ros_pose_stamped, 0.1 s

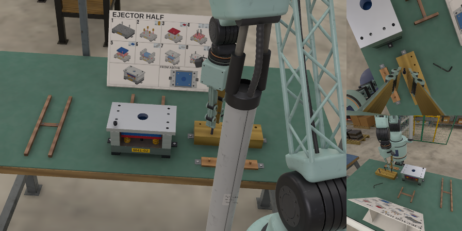R 575 180 108, 0 1 -100, 87 -50 -1, 22. Base. Camera -619 326 1069, 78 -1 -63, 3 -100 5
pose: {position: {x: 0.5750, y: 0.1795, z: 0.1081}, orientation: {x: -0.866, y: -0.501, z: 0.001, w: 0.003}}
gripper: {position: 0.0217}
base: {forward: 0.0000, left: 0.0000, turn_left: 0.000}

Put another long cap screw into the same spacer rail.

pose: {position: {x: 0.5748, y: 0.1793, z: 0.1079}, orientation: {x: -0.866, y: -0.501, z: 0.001, w: 0.001}}
base: {forward: 0.0001, left: -0.0001, turn_left: 0.000}
